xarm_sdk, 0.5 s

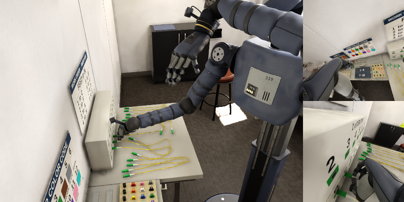R 525 -532 934, 39 -20 -90, -46 -89 0, 0, tips 16 38 105, 20 53 107, 7 45 63, -10 43 56, -22 42 51. L 432 -85 1472, 0 0 -100, -100 0 0, 96, tips 15 12 123, 21 -106 124, 4 -106 125, -13 -107 122, -28 -104 102. Base. Camera 863 419 1787, -44 -73 -53, -84 54 -5
right.set_servo_cartesian([524.5, -531.8, 934.3, -179.8, -26.1, -27.7])
right.set_gripper_position(0)
right.move_thumb(16.2, 38.1, 104.8)
right.move_index(19.6, 53.4, 107.1)
right.move_middle(6.7, 45.1, 62.7)
right.move_ring(-10.2, 42.7, 55.8)
right.move_little(-21.9, 41.9, 50.9)
left.set_servo_cartesian([431.8, -85.3, 1471.6, 180.0, 0.0, -90.0])
left.set_gripper_position(850)
left.move_thumb(15.1, 12.0, 123.1)
left.move_index(21.1, -105.7, 124.2)
left.move_middle(4.0, -106.2, 125.3)
left.move_ring(-12.5, -106.9, 121.6)
left.move_little(-28.1, -104.4, 102.2)
base.move(0.0, 0.0, 0.0)

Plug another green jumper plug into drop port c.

right.set_servo_cartesian([517.9, -527.8, 947.6, -179.9, -25.9, -27.5])
right.set_gripper_position(23)
right.move_thumb(14.8, 32.6, 105.2)
right.move_index(17.9, 58.5, 107.0)
right.move_middle(6.7, 44.1, 63.7)
right.move_ring(-9.2, 41.7, 55.8)
right.move_little(-21.6, 41.9, 50.8)
left.set_servo_cartesian([432.9, -85.2, 1471.1, 179.9, 0.0, -90.0])
